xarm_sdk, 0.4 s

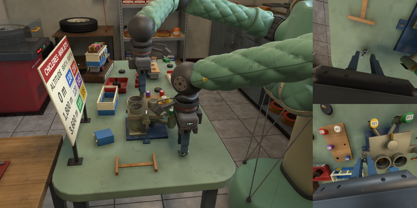R 807 181 124, 0 0 -100, -9 100 1, 15. L 703 421 43, 0 1 -100, 1 -100 -1, 32. Base. Camera 854 1017 496, -10 -88 -46, -99 11 1
right.set_servo_cartesian([806.5, 181.1, 123.8, 179.7, -0.1, -174.6])
right.set_gripper_position(114)
left.set_servo_cartesian([702.8, 421.1, 42.7, -179.7, -0.2, 0.3])
left.set_gripper_position(245)
base.move(0.0, 0.0, 0.0)

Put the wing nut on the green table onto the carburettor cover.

right.set_servo_cartesian([806.3, 180.5, 124.1, 179.9, -0.2, -174.3])
right.set_gripper_position(0)
left.set_servo_cartesian([702.3, 421.5, 15.6, -179.8, -0.2, 0.8])
base.move(-0.1, 0.1, 0.0)
